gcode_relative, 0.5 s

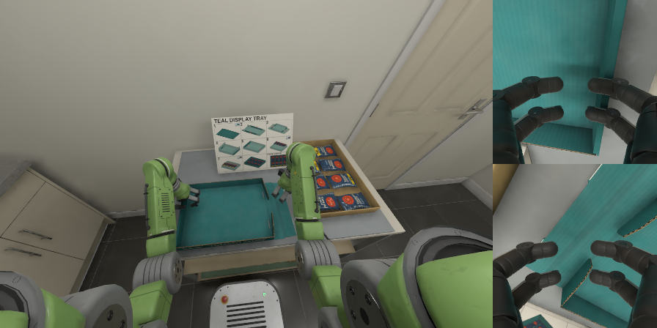R 468 -208 95, -1 6 -100, -67 74 6, 32, tips 18 -24 131, 18 24 131, -18 24 131, -18 -24 131. L 481 218 60, 0 -16 -99, -1 99 -16, 24, tips 18 20 131, 18 -20 130, -18 -20 130, -18 20 131. Base. Camera 109 -7 747, 65 -6 -76, -9 -100 0

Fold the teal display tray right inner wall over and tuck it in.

T1 G91 G1 X16.1 Y-21.7 Z-23.9 A2.4 B0.0 C-41.7 S32.3
T2 G91 G1 X-18.4 Y-38.5 Z14.8 A7.3 B-0.4 C-31.5 S24.1
T2 M100 (thumb) 1.1 -2.0 -1.9
T2 M100 (ring) 0.0 -0.1 -0.3
M100 (base) 0.0 -0.1 0.0
